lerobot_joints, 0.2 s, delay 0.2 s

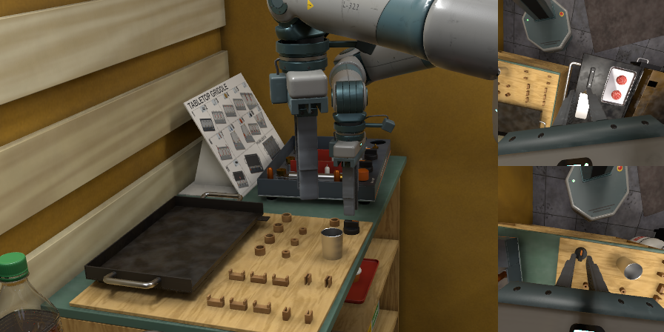R joints 63 56 -83 140 -111 91 -76, 389 -245 931, 0 0 -100, 37 93 0, 26. L joints 113 56 -98 110 106 -97 54, 542 329 1199, 0 0 -100, 0 100 0, 28. Torso joints 796. Base. Camera 629 1234 1528, -1 -95 -31, -100 3 -6
{"right_j1.pos": 63.4, "right_j2.pos": 55.8, "right_j3.pos": -83.0, "right_j4.pos": 139.5, "right_j5.pos": -111.2, "right_j6.pos": 91.3, "right_j7.pos": -76.0, "right_grip.pos": 20, "left_j1.pos": 113.4, "left_j2.pos": 56.3, "left_j3.pos": -97.9, "left_j4.pos": 110.0, "left_j5.pos": 105.9, "left_j6.pos": -96.6, "left_j7.pos": 53.7, "left_grip.pos": 22, "t1.pos": 795.6, "forward.pos": 0.0, "left.pos": 0.0, "turn_left.pos": 0.0}

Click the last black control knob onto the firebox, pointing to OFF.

{"right_j1.pos": 61.3, "right_j2.pos": 55.8, "right_j3.pos": -83.9, "right_j4.pos": 138.4, "right_j5.pos": -114.0, "right_j6.pos": 90.1, "right_j7.pos": -75.7, "right_grip.pos": 20, "left_j1.pos": 113.5, "left_j2.pos": 56.3, "left_j3.pos": -97.9, "left_j4.pos": 110.0, "left_j5.pos": 105.9, "left_j6.pos": -96.6, "left_j7.pos": 53.7, "left_grip.pos": 22, "t1.pos": 795.6, "forward.pos": 0.0, "left.pos": 0.0, "turn_left.pos": 0.0}
